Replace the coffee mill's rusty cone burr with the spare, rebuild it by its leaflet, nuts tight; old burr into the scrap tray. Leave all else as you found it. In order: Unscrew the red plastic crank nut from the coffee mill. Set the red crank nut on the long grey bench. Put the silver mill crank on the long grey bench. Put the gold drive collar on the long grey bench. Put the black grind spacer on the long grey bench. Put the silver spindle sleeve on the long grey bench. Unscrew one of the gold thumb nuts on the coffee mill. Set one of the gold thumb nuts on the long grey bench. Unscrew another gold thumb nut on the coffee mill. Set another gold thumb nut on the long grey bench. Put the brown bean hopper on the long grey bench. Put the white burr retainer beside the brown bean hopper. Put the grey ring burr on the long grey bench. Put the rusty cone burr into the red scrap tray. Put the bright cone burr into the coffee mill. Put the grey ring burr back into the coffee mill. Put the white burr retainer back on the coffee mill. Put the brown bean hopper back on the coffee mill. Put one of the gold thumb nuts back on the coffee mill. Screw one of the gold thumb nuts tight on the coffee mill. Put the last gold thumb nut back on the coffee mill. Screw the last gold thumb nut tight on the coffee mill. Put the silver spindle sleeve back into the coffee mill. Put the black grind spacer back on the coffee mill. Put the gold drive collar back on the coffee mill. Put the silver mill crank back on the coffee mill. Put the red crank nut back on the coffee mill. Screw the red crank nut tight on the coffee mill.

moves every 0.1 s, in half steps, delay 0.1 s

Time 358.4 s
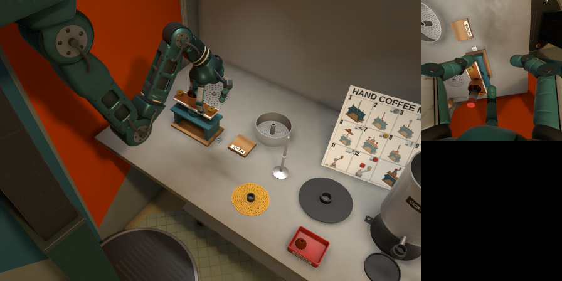C549 R493683448501600500401501483070t500457652i537522652m462522653e441671412

done
